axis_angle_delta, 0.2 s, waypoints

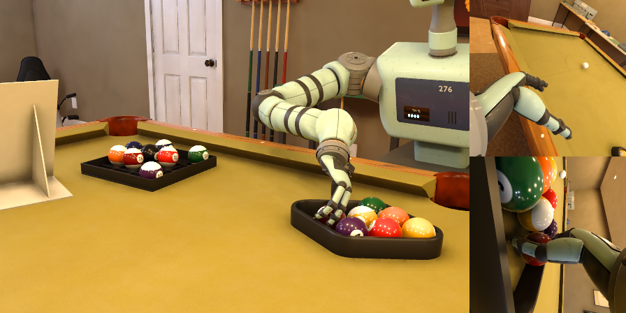R 669 -6 40, 59 -20 -78, 49 86 15, 30, tips 71 19 87, 18 72 106, 3 52 105. L 244 473 272, 80 -38 -47, -22 -91 35, 81, tips 13 10 103, 18 -89 104, 3 -89 105. Base. Camera 1389 412 379, -73 -63 -27, -66 75 0

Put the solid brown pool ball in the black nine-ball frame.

right position: -0.7 0.8 2.0; gripper: 3.2; thumb: 0.0 0.0 -0.1; index: 0.0 0.0 0.0; middle: 0.0 0.4 0.0
left position: 0.0 -0.1 0.0; rotation: 0.97 -0.16 -0.19 0.1
base: 0.0 0.0 0.0
